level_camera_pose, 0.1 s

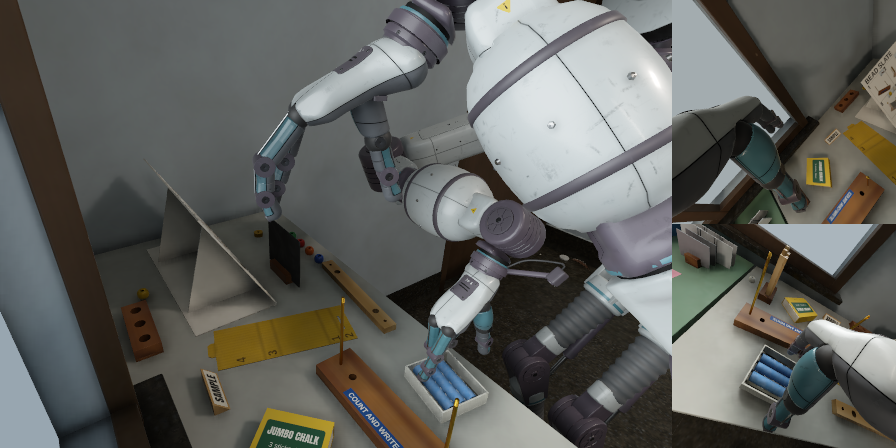R 223 554 542, 6 100 -1, -90 5 -44, 80, tips 21 -10 153, 21 126 154, 8 54 93. L 1 190 437, 0 100 0, 97 0 23, 119, tips 22 14 152, 30 -130 154, 6 -130 154. Base. Camera 1400, 1 46 89, 100 -2 0
R556638386506600499410505456080t500500500i500500500m500500500 L500547359500600500597500523119t500500500i500500500m500500500 B500500500

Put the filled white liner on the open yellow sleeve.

R554640384501600499410501457081t500499500
